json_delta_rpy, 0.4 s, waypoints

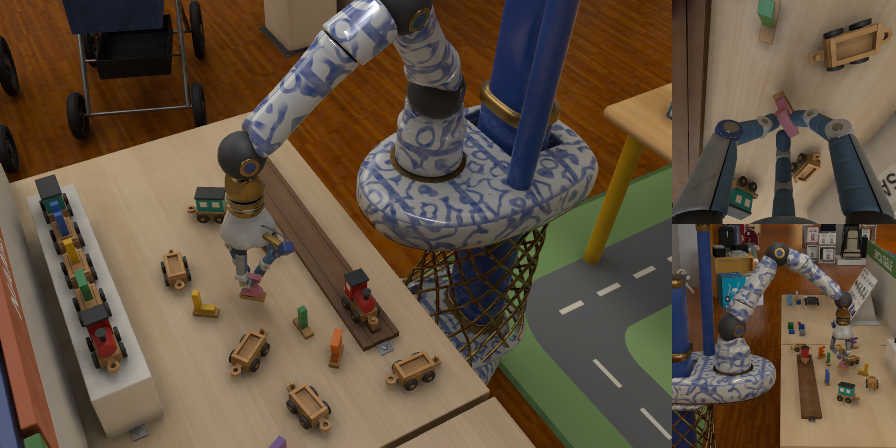R 516 125 899, 5 4 -100, 98 -17 5, 14, tips 0 -13 145, 16 8 147, -13 6 146. Base. Camera 765 905 1796, -34 -63 -70, -88 47 0

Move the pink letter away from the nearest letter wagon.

{"arm": {"position": {"x": 1.8, "y": -0.9, "z": -8.0}, "rotation": {"roll": 0.0, "pitch": 0.0, "yaw": -3.9}, "grip": 0.00, "thumb": {"thumb_x": 0.0, "thumb_y": 2.2, "thumb_z": -0.8}, "index": {"index_x": -7.8, "index_y": -6.2, "index_z": -4.2}, "middle": {"middle_x": 2.1, "middle_y": 1.0, "middle_z": -0.4}}, "base": {"forward": 0.0, "left": -0.1, "turn_left": 0.0}}
